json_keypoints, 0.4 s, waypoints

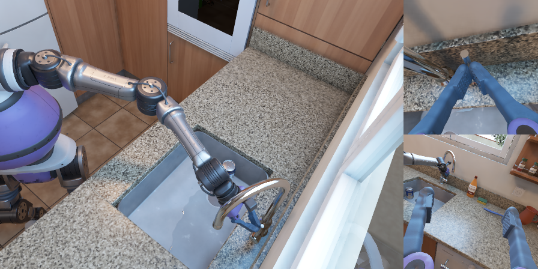R 355 -13 1325, 43 90 -7, 90 -43 2, 100. L 549 837 1038, 47 59 -66, 77 -63 -1, 0. Camera 843 560 1829, -62 17 -76, 15 98 10
{"right": {"points": [303.5, -121.7, 1333.4, 300.2, 12.1, 1324.0, 408.8, -38.9, 1326.5]}, "left": {"points": [492.5, 767.0, 1117.2, 557.0, 830.9, 1038.0, 541.5, 843.5, 1038.2]}}

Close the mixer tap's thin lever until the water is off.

{"right": {"points": [305.0, -120.2, 1333.3, 301.8, 13.6, 1323.7, 410.3, -37.4, 1326.2]}, "left": {"points": [484.6, 763.0, 1121.4, 565.1, 814.6, 1043.0, 518.6, 852.6, 1043.2]}}
